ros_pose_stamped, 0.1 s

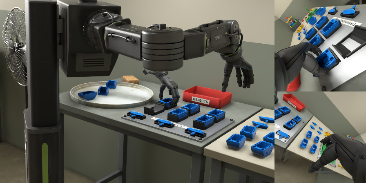R 449 -311 252, 0 0 -100, 91 42 0, 81, tips 13 -10 103, 18 89 104, 3 90 105, -11 90 102, -24 88 86. L 472 230 38, -2 0 -100, -56 83 1, 55, tips 12 -5 105, 20 -73 105, 5 -73 105, -8 -34 56, -18 -33 50. Base. Camera -223 -1319 553, 32 91 -27, 95 -32 4
right_pose: {position: {x: 0.4490, y: -0.3105, z: 0.2516}, orientation: {x: 0.540, y: 0.842, z: 0.002, w: 0.001}}
right_gripper: {position: 0.0806}
right_thumb: {thumb_x: 0.0125, thumb_y: -0.0104, thumb_z: 0.1033}
right_index: {index_x: 0.0177, index_y: 0.0890, index_z: 0.1043}
right_middle: {middle_x: 0.0033, middle_y: 0.0896, middle_z: 0.1053}
right_ring: {ring_x: -0.0105, ring_y: 0.0899, ring_z: 0.1022}
right_little: {little_x: -0.0237, little_y: 0.0879, little_z: 0.0858}
left_pose: {position: {x: 0.4721, y: 0.2303, z: 0.0380}, orientation: {x: 0.292, y: -0.956, z: -0.005, w: 0.008}}
left_gripper: {position: 0.0547}
left_thumb: {thumb_x: 0.0122, thumb_y: -0.0054, thumb_z: 0.1046}
left_index: {index_x: 0.0203, index_y: -0.0728, index_z: 0.1054}
left_middle: {middle_x: 0.0054, middle_y: -0.0725, middle_z: 0.1053}
left_ring: {ring_x: -0.0084, ring_y: -0.0338, ring_z: 0.0556}
left_little: {little_x: -0.0180, little_y: -0.0331, little_z: 0.0501}
base: {forward: 0.0000, left: 0.0000, turn_left: 0.000}

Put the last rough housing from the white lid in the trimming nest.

right_pose: {position: {x: 0.4489, y: -0.3104, z: 0.2516}, orientation: {x: 0.540, y: 0.842, z: 0.002, w: 0.001}}
right_thumb: {thumb_x: 0.0125, thumb_y: -0.0103, thumb_z: 0.1033}
left_pose: {position: {x: 0.4693, y: 0.2315, z: 0.0473}, orientation: {x: 0.292, y: -0.956, z: -0.005, w: 0.008}}
left_gripper: {position: 0.0568}
left_thumb: {thumb_x: 0.0123, thumb_y: -0.0048, thumb_z: 0.1046}
left_index: {index_x: 0.0203, index_y: -0.0748, index_z: 0.1054}
left_middle: {middle_x: 0.0054, middle_y: -0.0745, middle_z: 0.1053}
left_ring: {ring_x: -0.0084, ring_y: -0.0336, ring_z: 0.0556}
left_little: {little_x: -0.0179, little_y: -0.0331, little_z: 0.0502}
base: {forward: -0.0002, left: 0.0000, turn_left: 0.000}
